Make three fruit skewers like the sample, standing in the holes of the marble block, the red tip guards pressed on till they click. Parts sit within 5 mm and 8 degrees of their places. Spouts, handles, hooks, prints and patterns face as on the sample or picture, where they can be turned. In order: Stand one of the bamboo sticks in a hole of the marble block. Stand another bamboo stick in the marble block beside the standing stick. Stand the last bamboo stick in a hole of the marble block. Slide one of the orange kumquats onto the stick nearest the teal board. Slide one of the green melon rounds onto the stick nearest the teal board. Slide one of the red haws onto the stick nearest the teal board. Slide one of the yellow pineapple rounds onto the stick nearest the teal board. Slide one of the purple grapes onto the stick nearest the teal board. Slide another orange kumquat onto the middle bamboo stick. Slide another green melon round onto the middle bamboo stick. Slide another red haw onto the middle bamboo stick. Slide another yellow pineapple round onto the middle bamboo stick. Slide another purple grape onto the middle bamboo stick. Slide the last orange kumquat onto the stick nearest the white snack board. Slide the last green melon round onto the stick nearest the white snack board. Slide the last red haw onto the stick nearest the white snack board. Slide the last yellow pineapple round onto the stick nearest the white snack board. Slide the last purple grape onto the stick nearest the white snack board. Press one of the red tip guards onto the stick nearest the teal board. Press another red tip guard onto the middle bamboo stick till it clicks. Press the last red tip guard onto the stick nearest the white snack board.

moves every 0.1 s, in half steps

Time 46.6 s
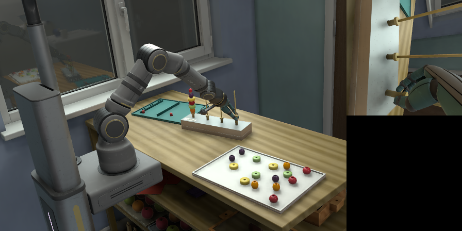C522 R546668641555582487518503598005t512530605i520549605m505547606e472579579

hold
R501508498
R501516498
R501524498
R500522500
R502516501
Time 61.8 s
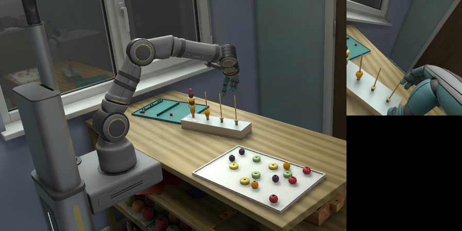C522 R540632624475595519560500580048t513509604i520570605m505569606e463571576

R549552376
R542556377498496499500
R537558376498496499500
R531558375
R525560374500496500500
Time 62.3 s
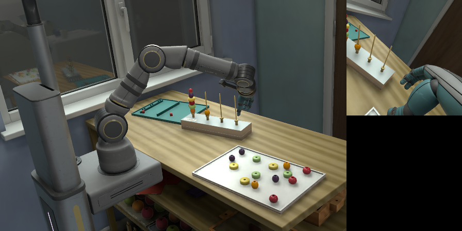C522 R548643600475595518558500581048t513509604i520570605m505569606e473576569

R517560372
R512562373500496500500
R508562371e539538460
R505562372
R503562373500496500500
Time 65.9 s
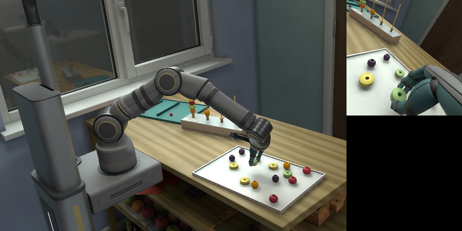C522 R548671556474595516554500584022t513521604i520556605m505555606e486591551

R487440617t500511498m500494498e463440562
R488440624500504500500t500513497i499494498
R486442627502504501500m500493497
R485440629502504501500
R482440630502504501500
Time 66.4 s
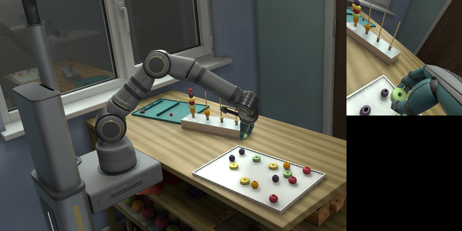C522 R545659583475595517557500582021t513521604i520555605m505555605e478580563

R480440629500504500500
R477442627500504500500
R472444627500504500500t501511497i499495499m500495498
R468446626502504501500t501510497i499496499
R466446625502504501500t501509498m500496499
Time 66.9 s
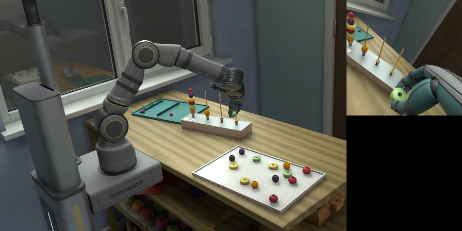C522 R539647610475595518559500580022t513521604i520556605m505555605e467572571

R462448625500504500500t501510498m500495498
R457450625500504500500t501509498
R453454625501504498500
R451458624501504498500
R449466627500504500500t500511498
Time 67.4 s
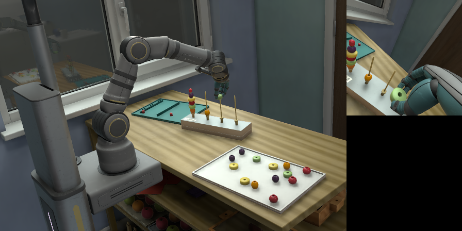C522 R529637637476595519562500579022t513521604i520556605m506555605e459569576

R447474626500504500500t500510498m500496499
R447488622502504501500
R453498611
R463510590502504501500
R475516564e494514536
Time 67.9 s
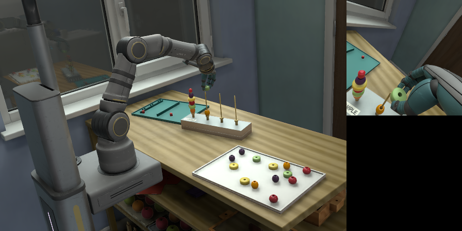C522 R519635661476595520564500577022t513521604i520556605m506555605e456570584

R488514534e495510525
Re498504512
hold
hold
hold
R504502500500500496500
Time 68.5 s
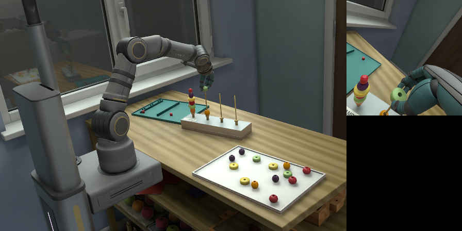C522 R518637664476595520564500577022t513521604i520556605m506555605e455571587

R505504498498500495500
R505510498498500495500
R504512497499500497500
R503518499
R503524499
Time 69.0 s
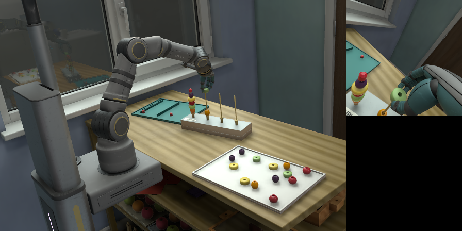C522 R519639664479596520564498576022t513521604i520556605m506555605e455571587

R500540500
R500556500
R500570500t501512497m499494498
R501574498t501513497i499494499
R501574498t501514496m499493497
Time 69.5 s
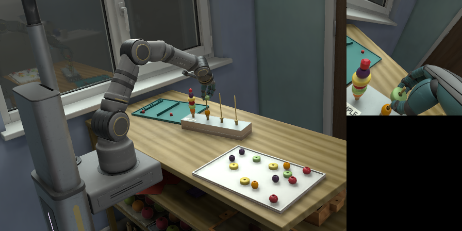C522 R519649664479596520564498576022t513521604i520556605m505555605e458573589

R500572500
R500560500i499493498
R501546498t500513497
R501526498
R501514498
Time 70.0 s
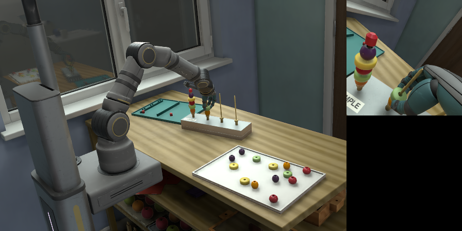C522 R519661664479596520564498576021t514521604i520555605m505555605e462577590

hold
hold
R500502500t500511498i500496499m500496499
R500498500t500504500i500498500m500498500
R500496500t500499500i500501500m500501500
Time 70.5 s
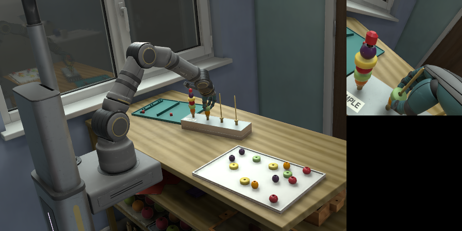C522 R519661664479596520564498576022t514521604i520556605m505555605e462577590

R501492498t500499500
R505480496t500498500i500502500m500502500
R508464493t500498500i500502500m500502500
R511444492t500495500i500506500m500507500
R512426491500502500500t500491500i500510500m500511500
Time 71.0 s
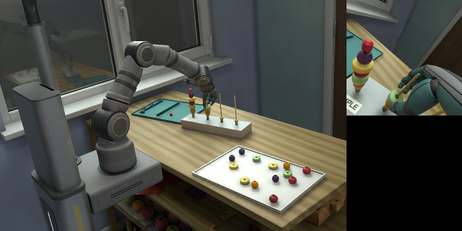C522 R520656663479596520564498576029t514517605i520559605m505559605e461575589

R510404490500508500500t499493500
R513390485500512500500
R527398460500516500500m501502500
R545416431500518500500
R566448404502518501500
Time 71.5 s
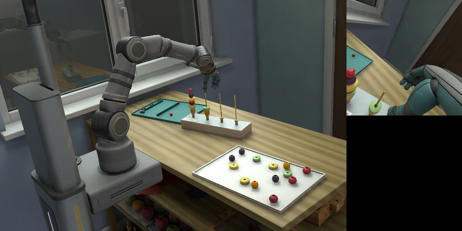C522 R524635657481596522571498571045t513510605i520568605m505568605e455570584

R575472391501518503500
R580496387501518503500
R582508388499518502500
R580518387500518500500e528510486
R578524386500518500500
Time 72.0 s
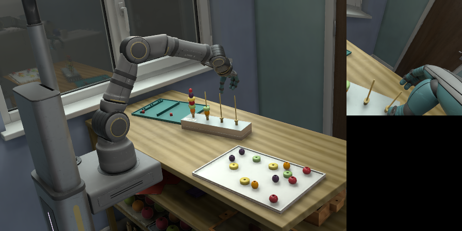C522 R539633637482595524579499562045t513510605i520568605m506568605e459569578

R575528386500518500500
R572530384500520500500
R567534384500520500500
R562536381500520500500
R559538379500518500500
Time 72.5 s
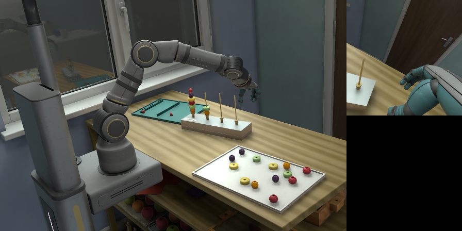C522 R556640610486595527587499549045t513510605i520568605m506568605e467573574

R554540379500518500500
R548544378500518500500
R542544377498518499500
R535544373500518500500
R530544373500518500500
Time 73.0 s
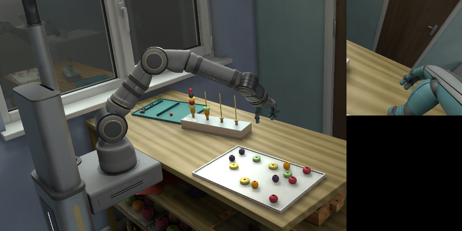C522 R567649583490595529593499537045t513510605i520568605m506568605e476578567

R526546372500520500500
R521546372500520500500
R520544371500520500500e531536460
R516544369500518500500
R515546371500518500500
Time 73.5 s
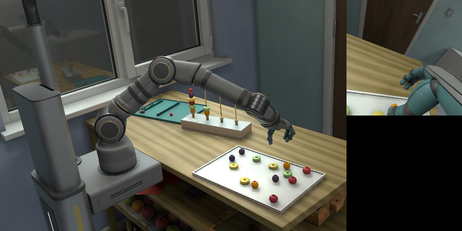C522 R572659555493595530597499523045t513510605i520568605m506568605e483585558

R516548374500518500500
R517552384499518502500
R518554398499516502500
R515552428498514499500
R511548456498510499500
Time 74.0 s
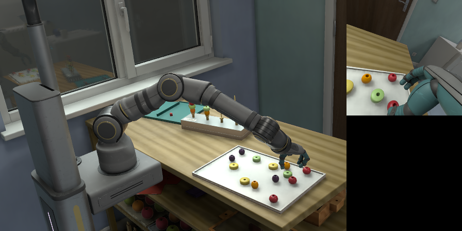C522 R576670532496595531599500511045t513510605i520568605m506568605e489597547

R506532481
R501516494500502500500
hold
hold
hold
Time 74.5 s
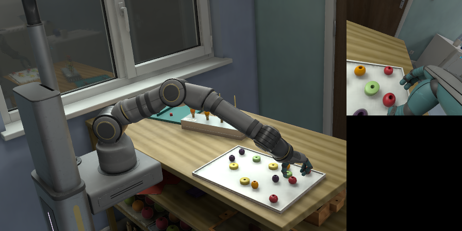C522 R577674529497595531600500509045t513510605i520568605m506568605e489600545

hold
hold
R501500503
hold
R500500504
hold
R499498502
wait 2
R498516503t500505500i500495500m500495500
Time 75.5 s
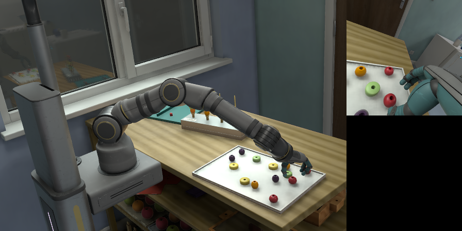C522 R577674529497595531600500509045t513510605i520568605m506568605e489599546

R498534508
R497542510t500506500i500495500m500495500
R499536511t500505500i500495500m500495500
R500522509t500505500i500495500m500495500
R499512506t500505500i500495500m500495500
